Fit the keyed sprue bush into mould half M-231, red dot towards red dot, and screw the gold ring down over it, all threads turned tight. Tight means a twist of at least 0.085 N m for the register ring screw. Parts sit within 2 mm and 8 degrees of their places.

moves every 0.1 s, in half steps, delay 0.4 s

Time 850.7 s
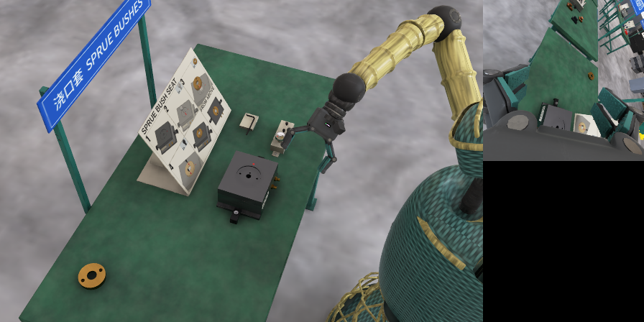C551 R543786483447561441416457532112e660760600

hold
R500496500
R500488500e500488500
R499478498e500476500
R499466498e500466500
R499458498e500460500
R500448500e500456500
R500450500e500456500
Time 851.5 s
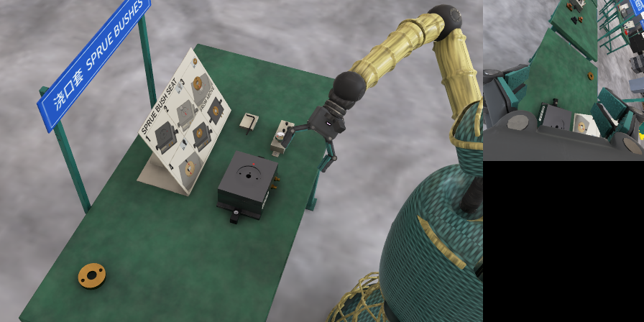C551 R543783483447561441416457532112e660757600

R499456498e500456500
R499460498e500458500
R500460500e500458500
R500458500e500458500
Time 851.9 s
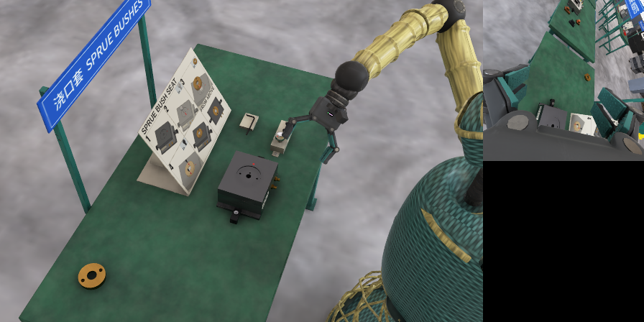C551 R543773483447561441416457532112e660748600

R500456500e500458500
R499458498e500458500
R499458498e500458500
R501458497e500458500
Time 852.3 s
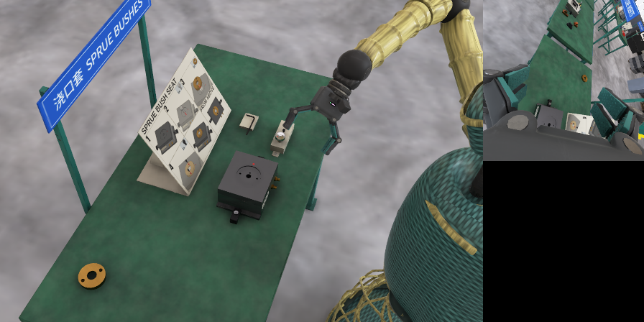C551 R543764483447561441416457532112e660739600

R500460500e500458500
R500460500e500458500
R500456500e500458500
R499458498e500458500
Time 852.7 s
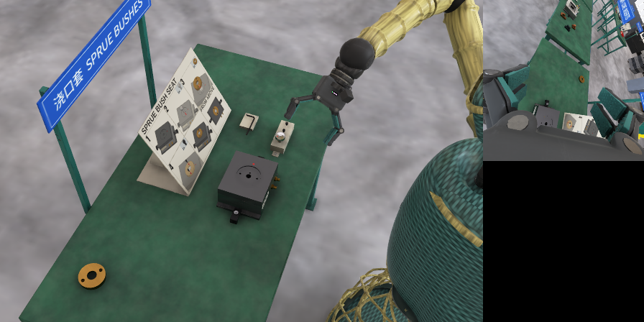C551 R543756483447561441416457532112e660732600

R499460498e500458500
R500464500e500460500
R500472500e501462502
R500484500e498476501
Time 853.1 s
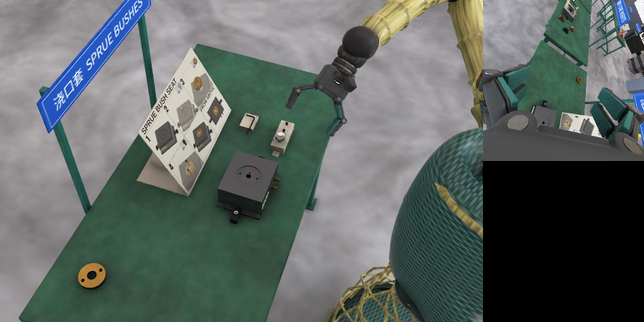C551 R543745483447561441416457532112e660720600

hold
R500498500
hold
hold
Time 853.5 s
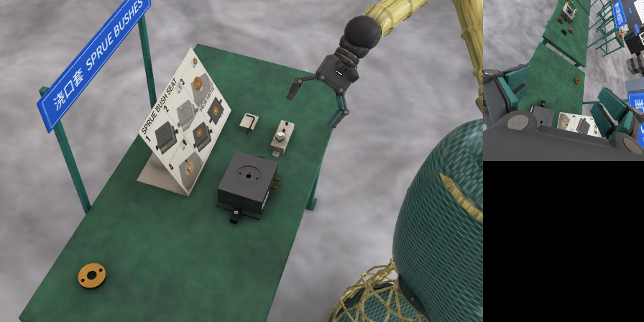C551 R543739483447561441416457532112e660713600

hold
B500500502
B500500510
B500500524
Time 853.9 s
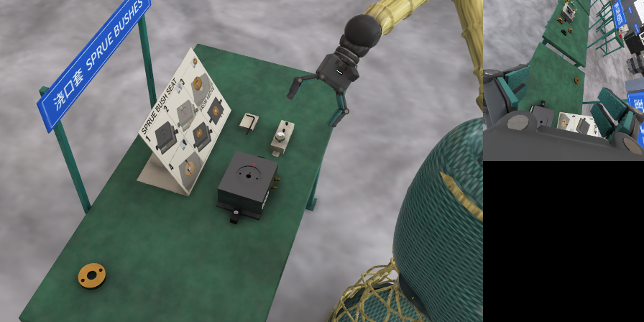C551 R543739483447561441416457532112e660713600

R497500495 B500500538
B500500551
B500500561
B500500568
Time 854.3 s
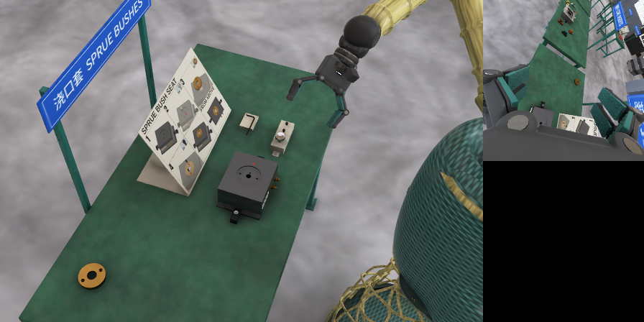C551 R542739479449561439415457530112e654713600

R499500498 B500500572
B500500572
B500500569
B500500563
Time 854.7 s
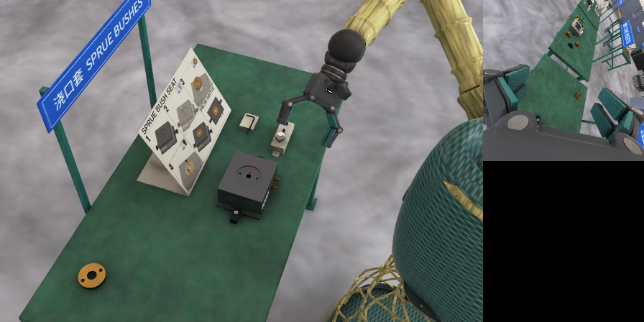C551 R536739458460561431411457514112e625713597

B500500553
B500500541
R501498502 B500500527
B500500512
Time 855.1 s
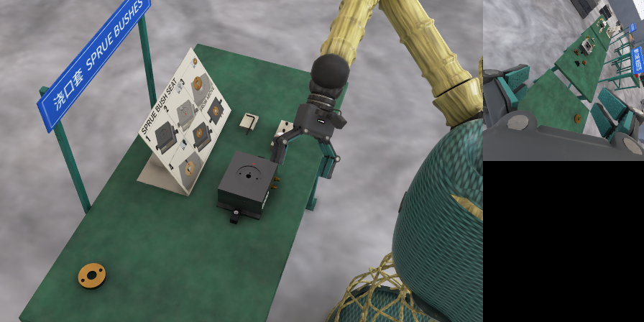C551 R534739432475561425410457495112e593712586

R502498503
hold
hold
hold
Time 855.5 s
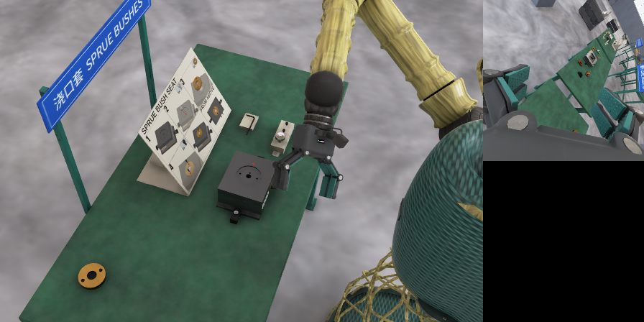C551 R535739421482561423410457487112e581712580

R499506507503498501500
R501514522504498503500
R501526543507496505500
R501538559513492507500
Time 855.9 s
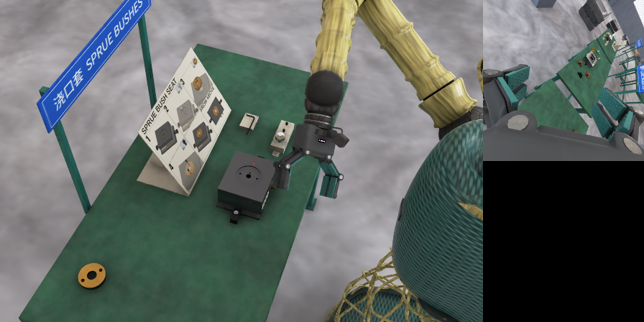C551 R535739421482561423410457487112e580713580

R502548572517490506500
R500554582518488508500
R501556587520488507500
R502558589520488507500
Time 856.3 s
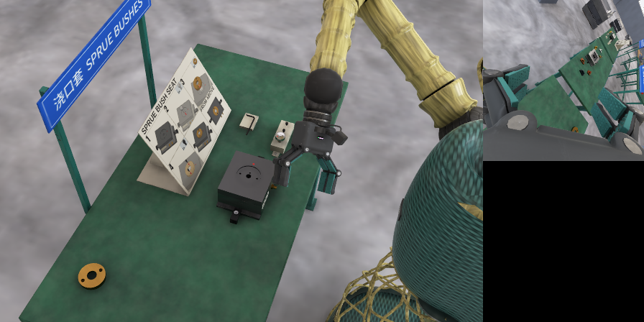C551 R535745430482565426413455482112e583718586

R502558589520486507500
R501558587520486507500
R502558589522486506500
R502558589522486506500
